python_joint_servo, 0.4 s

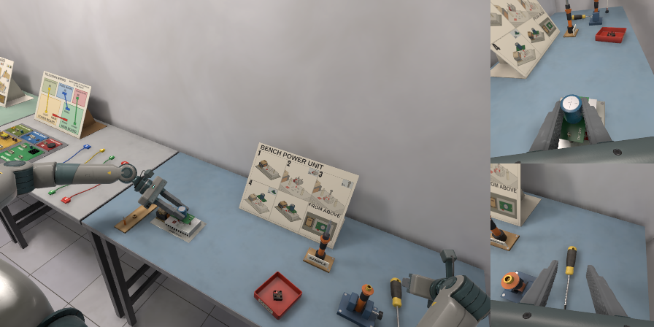R joints 46 67 -14 57 -103 73 -31, 670 -779 180, 64 7 -77, 10 -99 0, 54. L joints 71 37 -86 86 -63 37 -53, 700 34 74, 17 -81 -57, -98 -21 -1, 34. Torso joints 730. Base. Camera -15 -508 938, 76 31 -58, 41 -91 5
right.servo_j([0.804, 1.161, -0.252, 1.002, -1.793, 1.275, -0.546])
right.gripper.move(0.054)
left.servo_j([1.243, 0.651, -1.509, 1.497, -1.096, 0.638, -0.930])
left.gripper.move(0.034)
torso.move(0.730)
base.move(0.000, 0.000, 0.000)

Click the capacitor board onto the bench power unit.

right.servo_j([0.812, 1.158, -0.256, 0.997, -1.798, 1.278, -0.547])
left.servo_j([1.240, 0.650, -1.504, 1.492, -1.094, 0.644, -0.933])
left.gripper.move(0.024)
torso.move(0.729)
